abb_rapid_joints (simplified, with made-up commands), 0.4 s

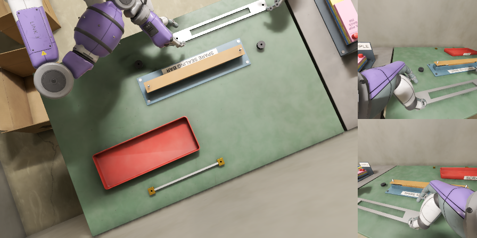R joints 103 13 -104 139 15 -89 140, 319 139 49, 0 61 -79, 100 0 0, 31, tips 16 15 124, 16 78 125, 6 44 67, -10 41 59. L joints 139 121 -116 102 127 -59 -20, 318 449 53, 0 -61 -79, -100 0 0, 31, tips 16 -16 124, 15 -79 125, 6 -44 66, -10 -41 59. Torso joints 384. Base. Camera 649 -2 933, -8 4 -100, 38 92 1
T_ROB_R: MoveAbsJ [103.1,13.3,-103.6,139.1,15.5,-89.4,140.3], v10, fine, tool0;
T_ROB_R: g_MoveTo 30.9;
T_ROB_R: Set_thumb [16.0,15.1,124.1];
T_ROB_R: Set_index [15.7,78.5,125.1];
T_ROB_R: Set_middle [6.3,43.7,66.5];
T_ROB_R: Set_ring [-10.0,41.4,59.2];
T_ROB_L: MoveAbsJ [139.3,121.2,-116.1,101.9,126.6,-59.1,-20.1], v10, fine, tool0;
T_ROB_L: g_MoveTo 31.0;
T_ROB_L: Set_thumb [15.9,-15.5,124.1];
T_ROB_L: Set_index [15.5,-78.9,125.5];
T_ROB_L: Set_middle [6.3,-44.1,66.5];
T_ROB_L: Set_ring [-9.9,-41.3,59.3];
Set_torso [383.9];
Set_base [0.0,0.0,0.0];

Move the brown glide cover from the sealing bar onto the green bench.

T_ROB_R: MoveAbsJ [112.3,24.1,-95.0,138.3,31.5,-80.9,130.4], v300, fine, tool0;
T_ROB_R: g_MoveTo 30.0;
T_ROB_R: Set_thumb [15.1,15.7,124.1];
T_ROB_R: Set_index [14.7,78.0,125.1];
T_ROB_R: Set_middle [6.3,43.2,73.9];
T_ROB_R: Set_ring [-10.0,39.9,64.7];
T_ROB_L: MoveAbsJ [134.3,116.8,-108.3,116.6,117.7,-50.9,-0.5], v300, fine, tool0;
T_ROB_L: g_MoveTo 29.6;
T_ROB_L: Set_thumb [14.9,-16.2,124.1];
T_ROB_L: Set_index [14.5,-77.3,125.5];
T_ROB_L: Set_middle [6.3,-43.7,73.8];
T_ROB_L: Set_ring [-9.9,-39.7,64.8];
Set_torso [383.0];
Set_base [-0.1,0.1,0.0];
